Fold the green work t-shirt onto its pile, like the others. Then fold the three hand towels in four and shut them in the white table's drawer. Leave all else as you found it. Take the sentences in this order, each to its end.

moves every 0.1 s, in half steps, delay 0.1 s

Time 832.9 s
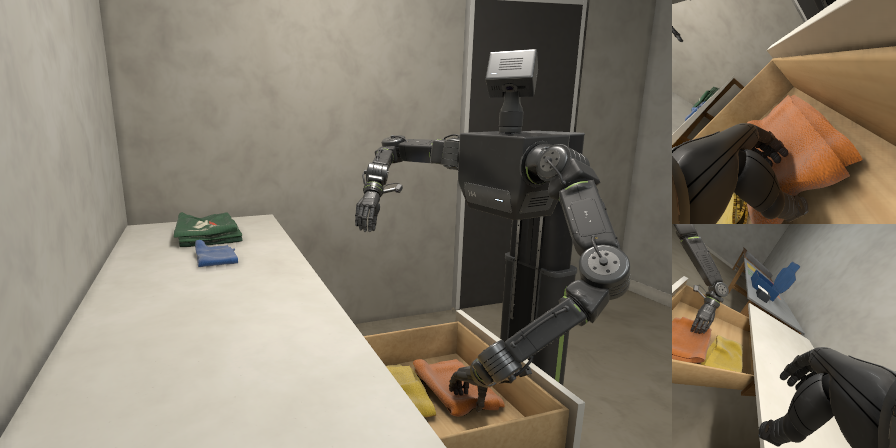C514 R526592603493598480469479407053t513507605i518572605m503573605r490573602l476575592e557540703 L580674500498600509528509404051t512493605i518429605m504429605r490428602l477426592e642588484

L500502502494500499500t500511500m500488500l500492497
L501504504m500490500
L500504508496500499500m500494500l500496498
L498502513i500499500m500496500
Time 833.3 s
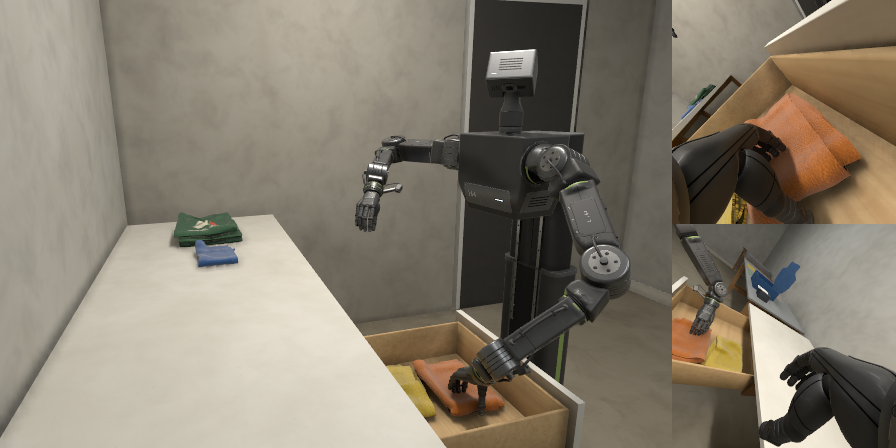C514 R526592603493598480469479407053t513507605i518572605m503573605r490573602l476575592e557540703 L580674500498600506528506404074t512504605i518419605m504417605r490418602l477418589e642588484

L497502517i500498500
L496500519l499500500
L494500522m500499500l500501501
L494500523
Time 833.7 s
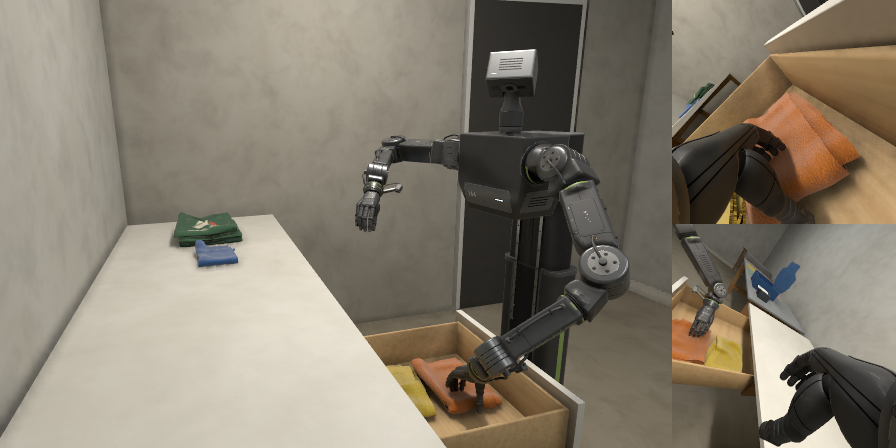C514 R526592603493598480469479407053t513507605i518572605m503573605r490573602l476575592e557540703 L579675503499600505528505404076t512504605i518417605m504415605r490417602l477417588e642588484

L496500521m499500500l500500501
L497498517i500499500r500499500l500499500e494498499
L498490511e497492494
L500480502502500502500t500502500i500497500m500498500r500497500l500497499
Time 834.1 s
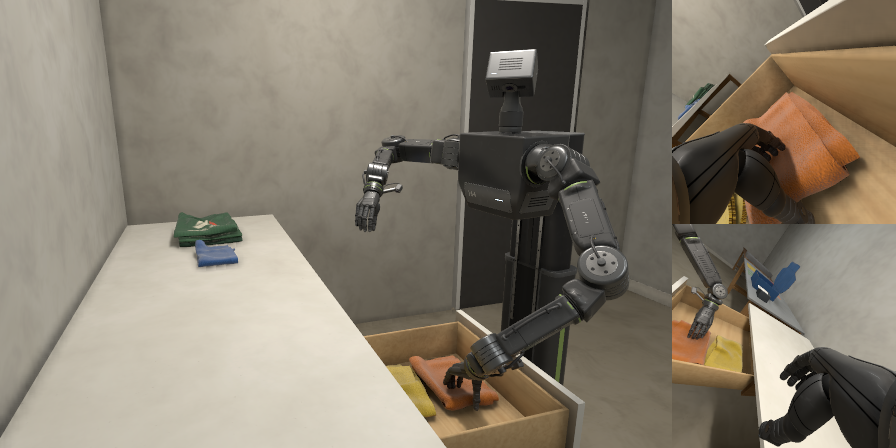C514 R526592603493598480469479407053t513507605i518572605m503573605r490573602l476575592e557540703 L578675506499600505528505404076t512505605i518417605m503415605r490417602l477418589e641588485

L502466498
L503450495502500502500i500499500m501499500
L502434500504500501500i500501500m501501500
L500422502l500499500
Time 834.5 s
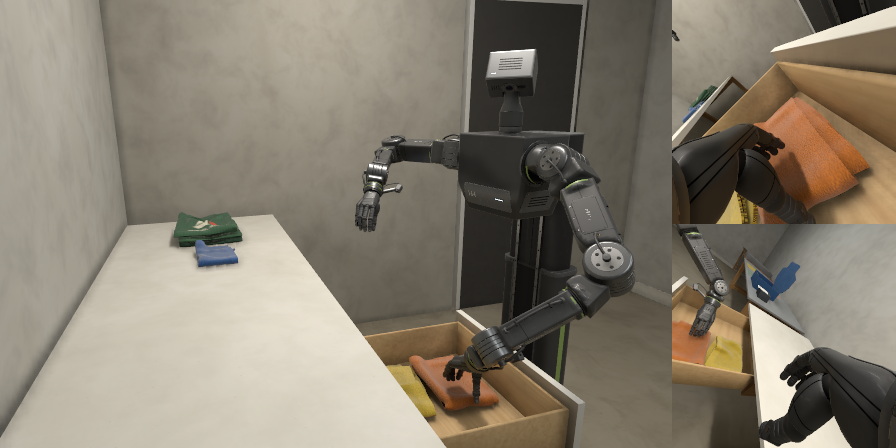C514 R526592603493598480469479407053t513507605i518572605m503573605r490573602l476575592e557540703 L578669506498600506528506404080t512506604i518414605m503414605r490414602l477416588e643585482

L495414507504500501500t501495501i500501500m500502500r500502500l499500500
L494410509504500501500t501499500m500501500r500501500
L490410512504500501500
L489412514504500501500r500501500
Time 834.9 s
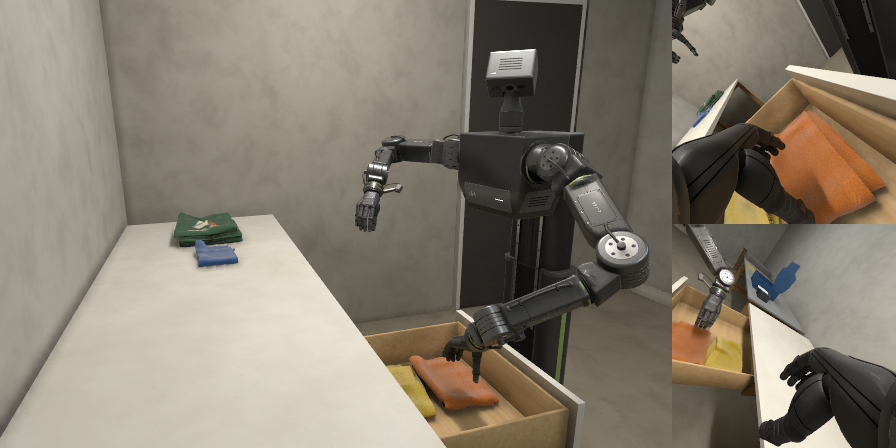C514 R526592603493598480469479407053t513507605i518572605m503573605r490573602l476575592e557540703 L577655507497600508528508404076t513504605i518415605m504416605r490416602l476416588e647579478

L485414519504498501500i500501500m500501500
L482416522502496500500t500499500i500502500m500502500e501466484
L476420525502494500500t500494501i500503500r500501500l501501500e495470485
L471422528500492500500t500498500m500502500r500502500l500499500
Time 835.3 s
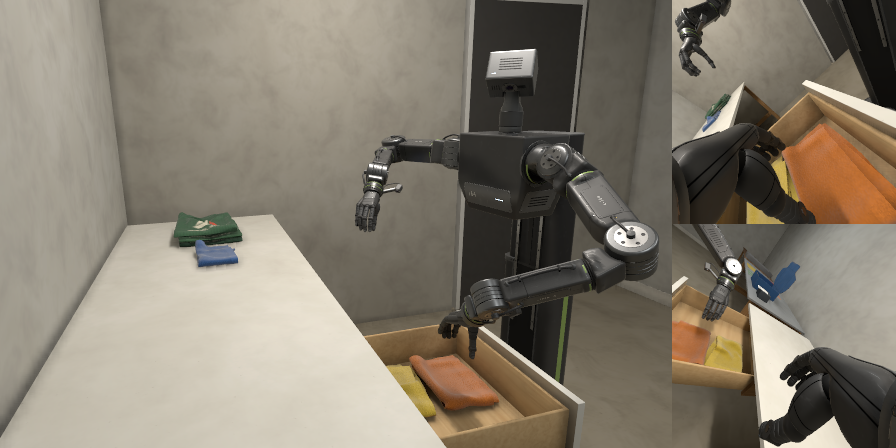C514 R526592603493598480469479407053t513507605i518572605m503573605r490573602l476575592e556540703 L574640510497600509530510405075t513505605i518417605m504417605r490416602l476416588e648573475

L464426535502492500500t500495501i500502501m500502501l500501501
L460428536502492500500t500489501i500505501m500504500
L460436536502494500500t500499500i500501500m500501500l501500500
L464446533500494502500t500495500i500503500m500502500l500502501
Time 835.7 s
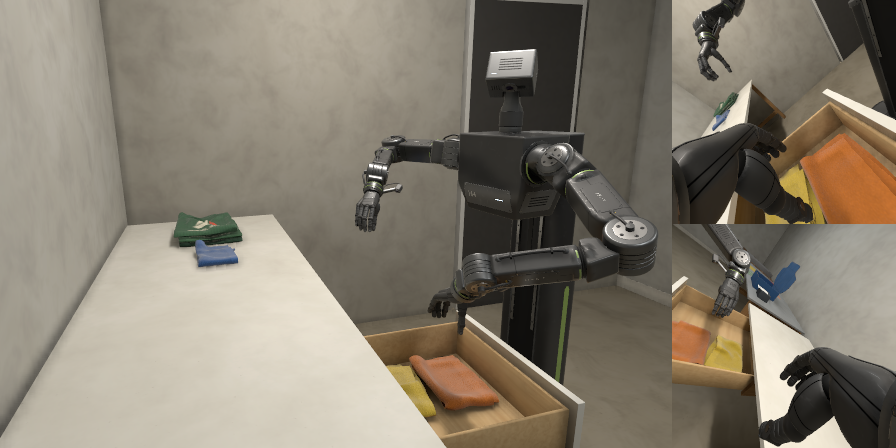C514 R526592603493598480469479407053t513507605i518572605m503573605r490573602l476575592e556540703 L568628515497599509534510406063t513496606i518421606m504420605r490418602l476417589e646570473

L471458528t500505499i500497499m500499500
L478470521t500505499
L486482513500498500500
hold
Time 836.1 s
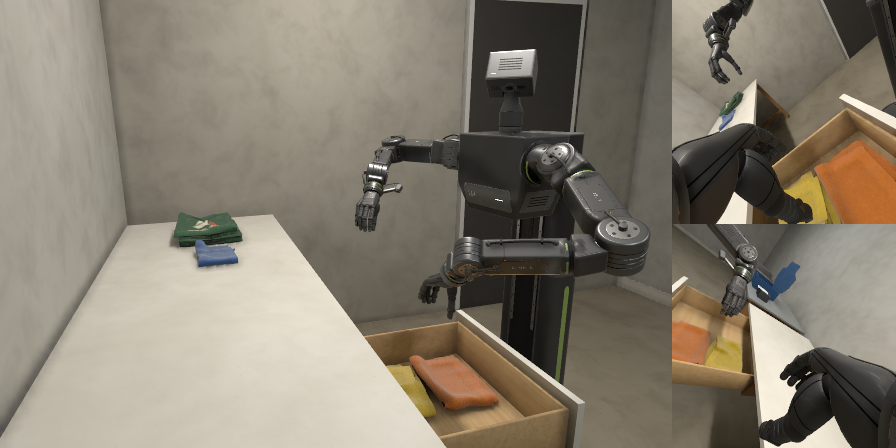C514 R526592603493598480469479407053t513507605i518572605m503573605r490573602l476575592e557540703 L563621519496599509536510407068t513500605i518419605m504420605r490418602l476418589e642570473

hold
L502498500
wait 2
B501499500
B503495499
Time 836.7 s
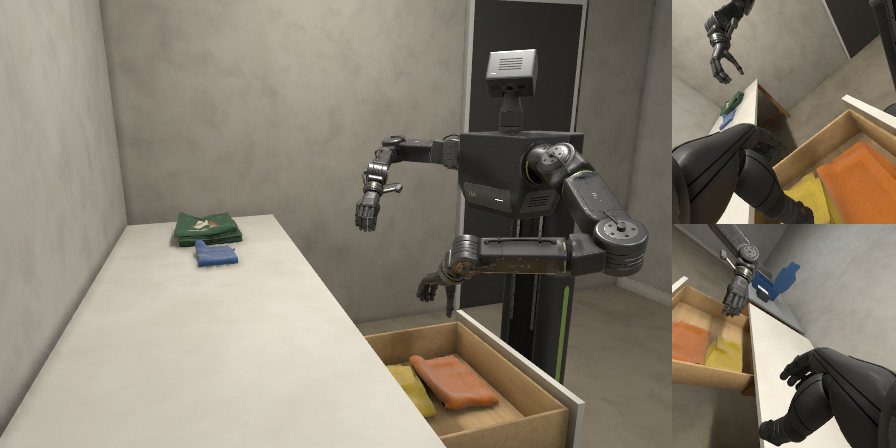C514 R526592603493598480469479407053t513507605i518572605m503573605r490573602l476575592e557540703 L563621520496599509536510407070t513502605i518419605m504419605r490418602l476419589e641570474

B506489499
B509483498
B513477497
B516471496
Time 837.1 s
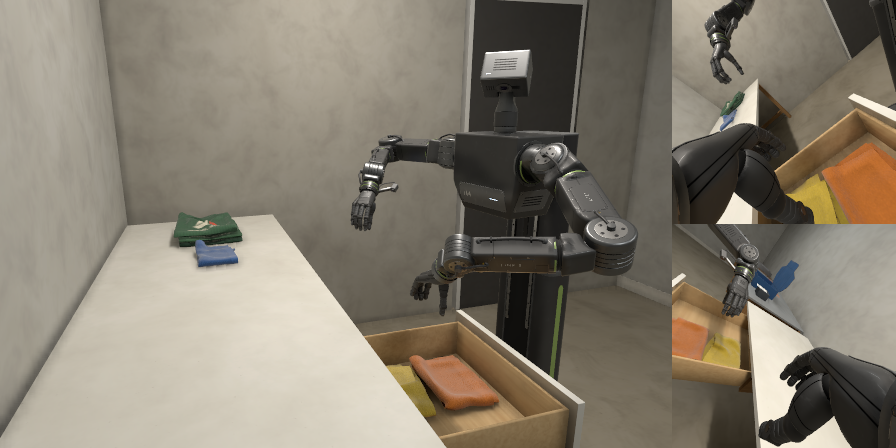C514 R521592607493598481468479407053t513507605i518572605m503573605r490573602l476575592e553540706 L558621523496599510536510407070t513502605i518419605m504419605r490418602l476419589e636570476

B518466496
B521462496
B524457495
B526453494
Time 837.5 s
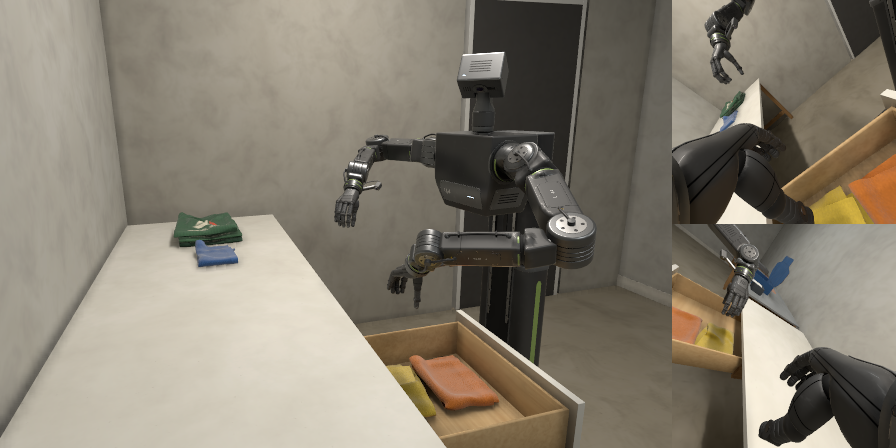C514 R508592619493598481467479408053t513507605i518572605m503573605r490573602l476575592e542540717 L543621535496599509535510407070t513502605i518419605m504419605r490418602l476419589e622570486

B528449494
B530445493
B531442493
B533440493
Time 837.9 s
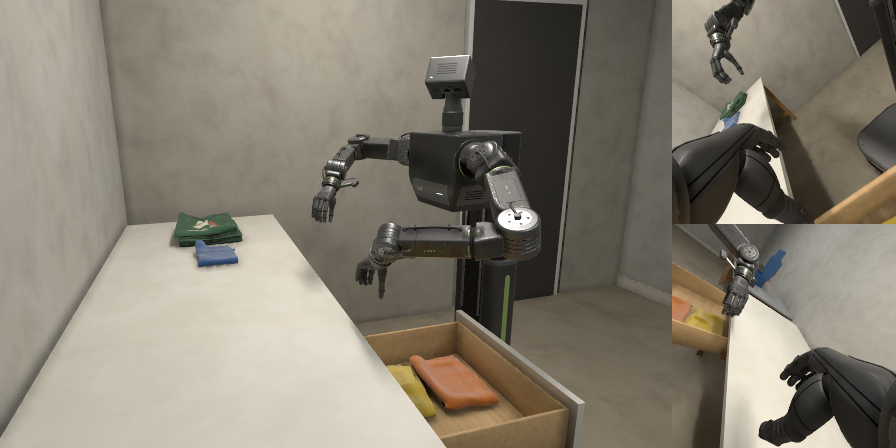C514 R488592637492598481465479409053t513507605i518572605m503573605r490573602l476575592e525540734 L522621553497599510533510406070t513502605i518419605m504419605r490418602l476419589e601570502

B534438493
B535436492
B535435492
B535434492
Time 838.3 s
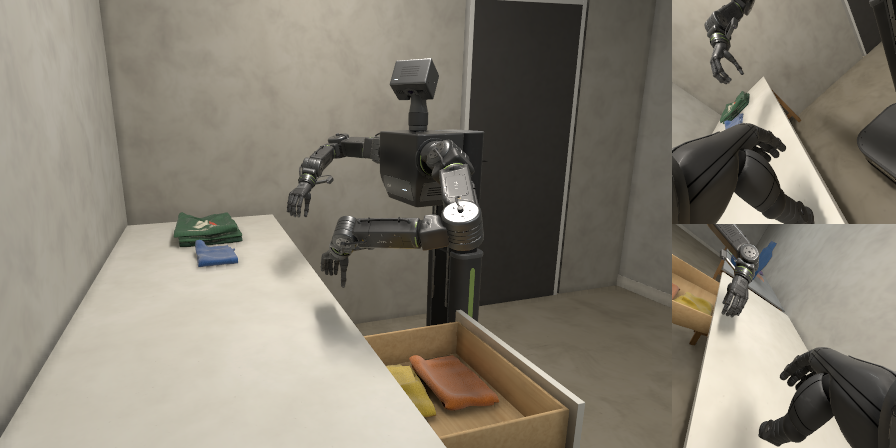C514 R465592660492598481463479409053t513507605i518572605m503573605r490573602l476575592e504540755 L496621574497599510531510405070t513502605i518419605m504419605r490418602l476419589e575570521

B535435492
B535436492
B535437492
B534438493
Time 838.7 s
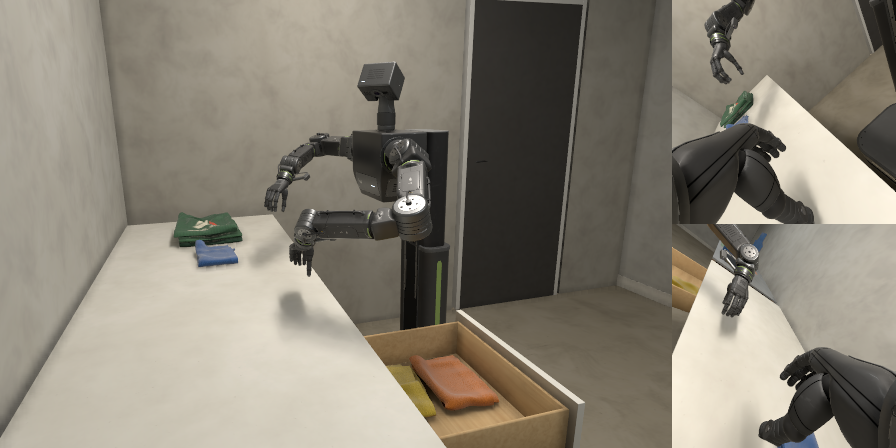C514 R441592684491598481461479410053t513507605i518572605m503573605r490573602l476575592e483540778 L471621598497600509529510405070t513502605i518419605m504419605r490418602l476419589e548570542

B532440493
B530443493
B529447493
B527451494
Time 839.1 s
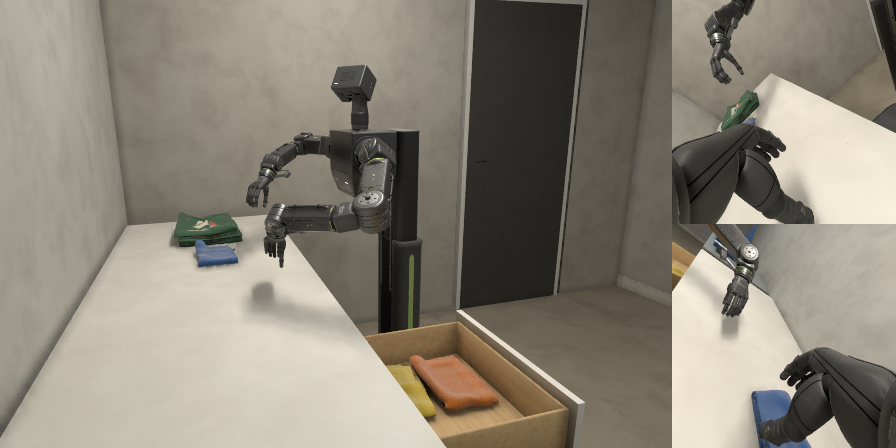C514 R420592706491598481459479411053t513507605i518572605m503573605r490573602l476575592e464540800 L449621619497600509527510404070t513502605i518419605m504419605r490418602l476419589e524570562

B525455495
B523459495
B520464495
B517469496
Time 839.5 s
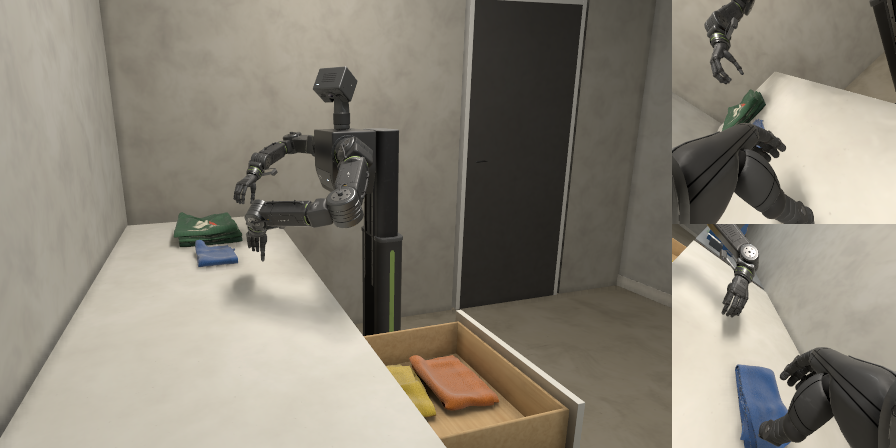C514 R405592722491598481458479412053t513507605i518572605m503573605r490573602l476575592e449540816 L432621635498600510525510404070t513502605i518419605m504419605r490418602l476419589e506570578

B514474497
B511480498
B508486498
B505492499
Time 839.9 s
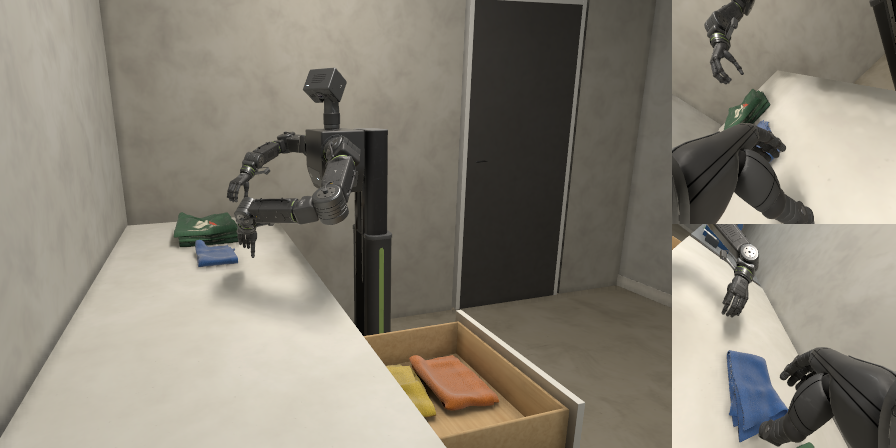C514 R397592732491598481457479412053t513507605i518572605m503573605r490573602l476575592e441540826 L423621644498600509524510403070t513502605i518419605m504419605r490418602l476419589e495570587

hold
hold
hold
hold
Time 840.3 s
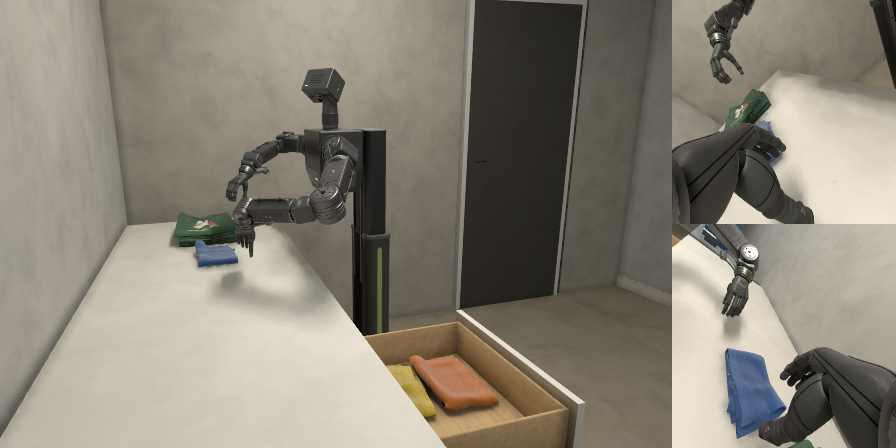C514 R396592732491598481457479412053t513507605i518572605m503573605r490573602l476575592e440540828 L422621645497599510524510403070t513502605i518419605m504419605r490418602l476419589e493570589

hold
L491498506
L482496512500498500500
L467494521502496502500
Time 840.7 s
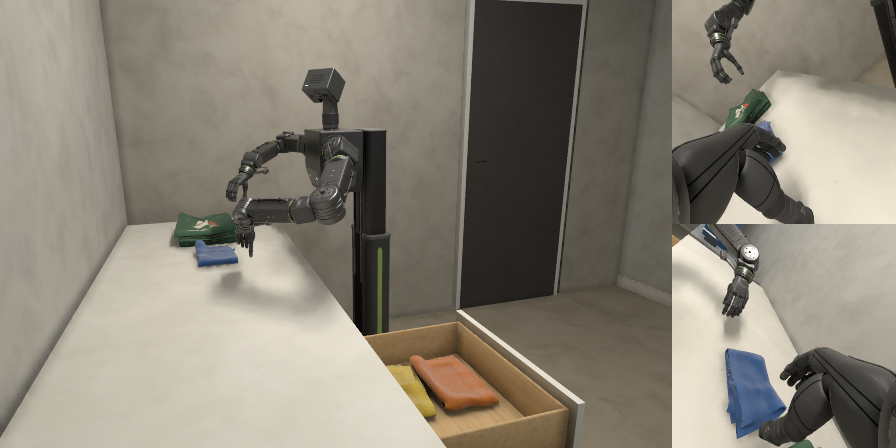C514 R396592732491598481457479412053t513507605i518572605m503573605r490573602l476575592e440540828 L421621645498600510524510403070t513502605i518419605m504419605r490418602l476419589e493570589

L455494529504494501500
L440494538504494501500
L429494544504494501500
L422496552504494501500
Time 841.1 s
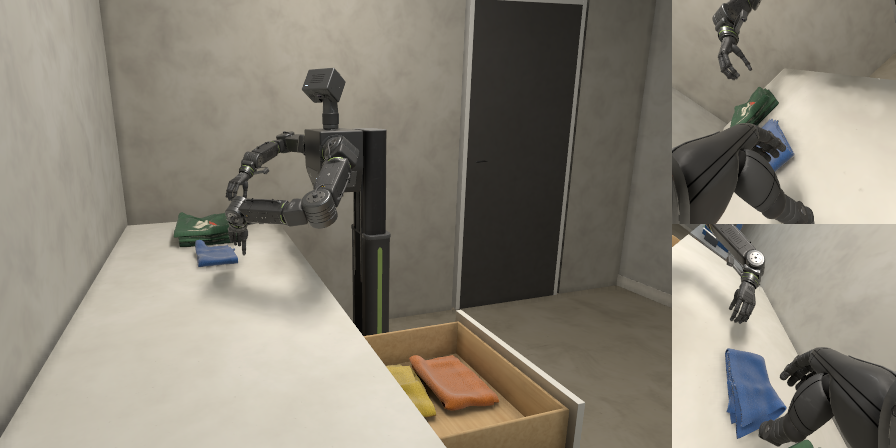C514 R396592732491598481457479412053t513507605i518572605m503573605r490573602l476575592e440540828 L413620650497599512527512404070t513502605i518419605m504419605r490418602l476419589e487573592

L419498554
L416502559503498504500
L414506559503500504500
L420512560
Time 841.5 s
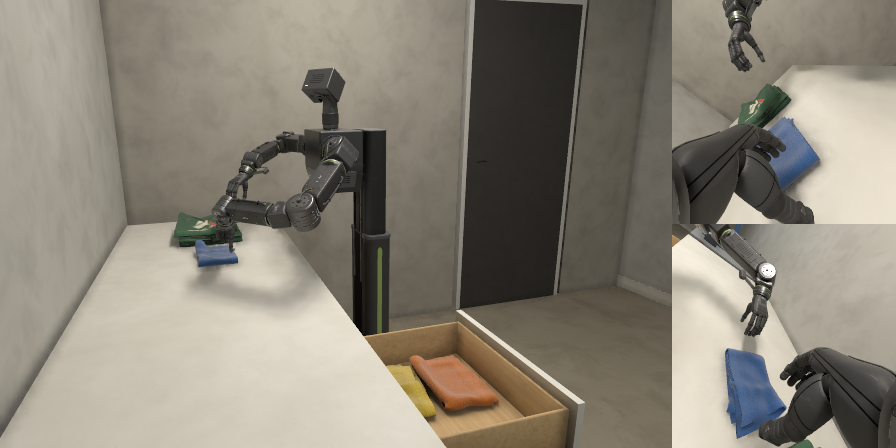C514 R396592732491598481457479412053t513507605i518572605m503573605r490573602l476575592e440540828 L399620659497599514529514405070t513502605i518419605m504419605r490418602l476419589e474578599

L431520556502502502500
L446542549
L462564538500500502500
L477574527
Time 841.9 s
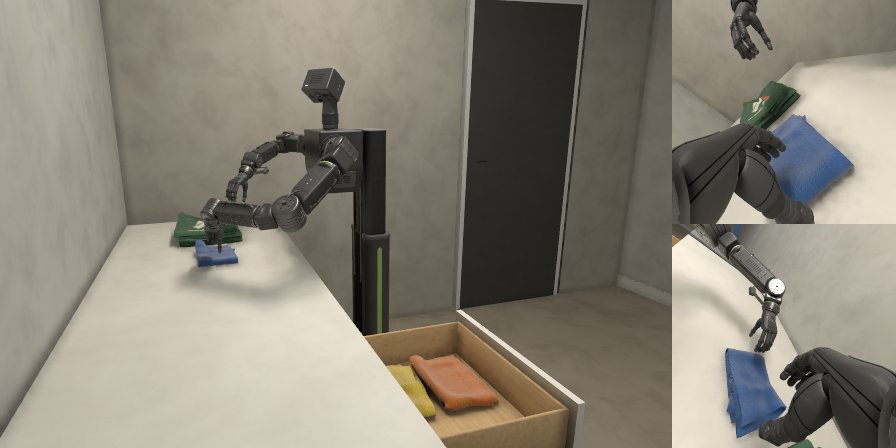C514 R396592732491598481457479412053t513507605i518572605m503573605r490573602l476575592e440540828 L388625669497599515528515405070t513502605i518419605m504419605r490418602l476419589e462581610

L489570518
L498558511
L501544506e497510515
hold
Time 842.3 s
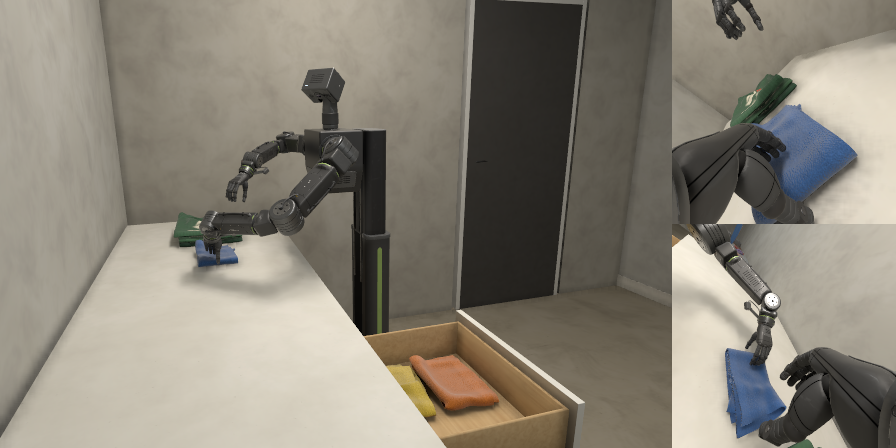C514 R396592732491598481457479412053t513507605i518572605m503573605r490573602l476575592e440540828 L385636672496599515528515405070t513502605i518419605m504419605r490418602l476419589e459585617

L502512500
hold
hold
hold
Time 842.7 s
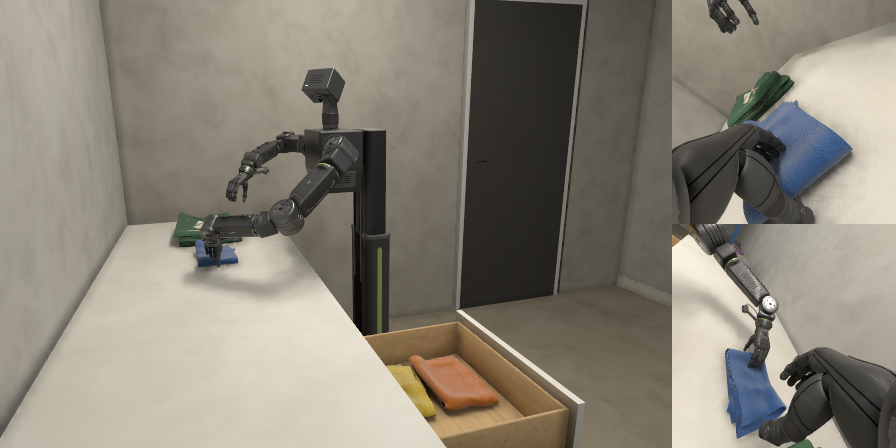C514 R396592732491598481457479412053t513507605i518572605m503573605r490573602l476575592e440540828 L385639672496599515528515405070t513502605i518419605m504419605r490418602l476419589e459586617

Li500501500m499500500
L502500500
L502502500
Lm500499500
L502504500
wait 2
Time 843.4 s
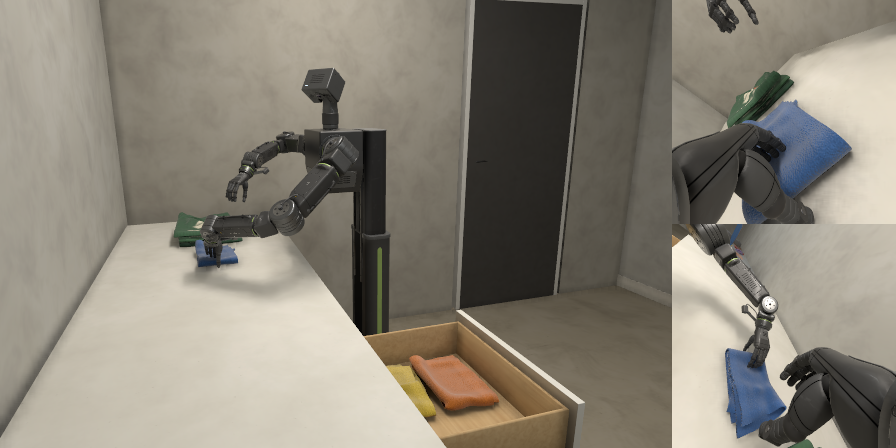C514 R396592732491598481457479412053t513507605i518572605m503573605r490573602l476575592e440540828 L385639672496599515528515405070t513502605i518419605m503419605r490418602l476419589e459586618

hold
L502502500t500498500i500503500m500502500r500503500l501502501
L502504502t500491501i500505501r500507500l501505502
Lt500498500i500503500m500502500r500502500l500502501
L501502504t500496500i500504500m500502500r500506500l500504502
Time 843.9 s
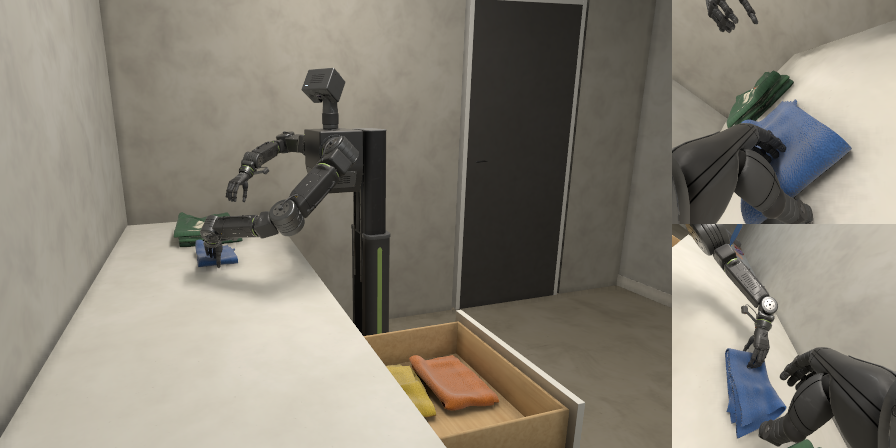C514 R396592732491598481457479412053t513507605i518572605m503573605r490573602l476575592e440540828 L385639672495599515528516405065t513498605i518420605m503421605r490422602l477422590e459586618

L501502504t500484499i500510500m500505500
L499502504t501469496i500518500m500509500r500505500l500504501
L501502504t502466493i500521499m500512499r500505500l500504500
L501502504t502476493i500521498m500514499r500509500l500509500
